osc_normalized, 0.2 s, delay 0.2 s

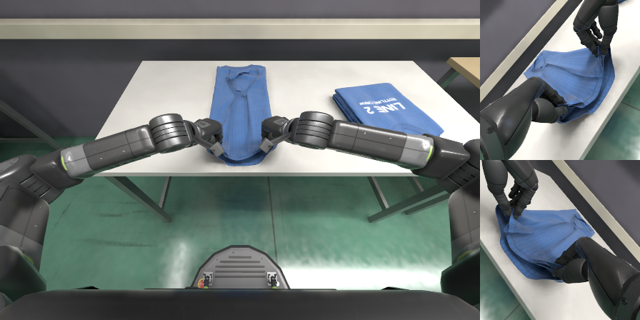R 478 -90 76, 13 5 -99, 90 41 14, 0, tips 15 37 126, 21 51 126, 2 52 127, -13 48 122, -28 49 109. L 469 79 75, 13 -6 -99, -89 43 -14, 0, tips 17 -41 125, 22 -54 127, 3 -46 124, -13 -47 122, -28 -49 109. Base. Head 0 52. Camera 102 0 534, 56 0 -83, 0 -100 0

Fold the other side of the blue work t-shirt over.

[-0.012, -0.001, -0.103, 0.000, 0.000, 0.000, 1.00, 0.000, 0.000, 0.000, 0.000, 0.000, 0.000, 0.000, 0.000, 0.000, 0.000, 0.000, 0.000, 0.000, 0.000, 0.000, -0.012, 0.004, -0.104, 0.000, 0.000, 0.000, 1.00, 0.000, 0.000, 0.000, 0.000, 0.000, 0.000, 0.000, 0.000, 0.000, 0.000, 0.000, 0.000, 0.000, 0.000, 0.000, 0.000, 0.000, 0.000, 0.000, 0.000]
